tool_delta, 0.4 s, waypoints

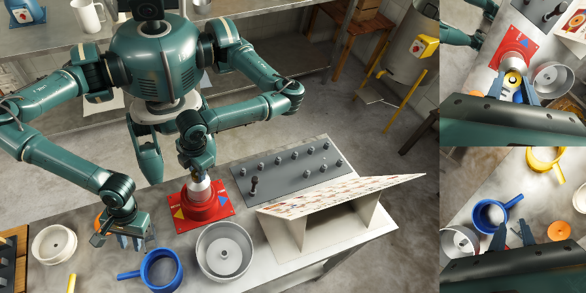R -232 761 248, -5 97 -26, -98 0 19, 28. L -62 710 443, 1 100 0, 65 0 -76, 35. Base. Camera 926, 0 80 60, 100 -1 0

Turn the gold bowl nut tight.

R500500500 L499501500500500501510 B500500500
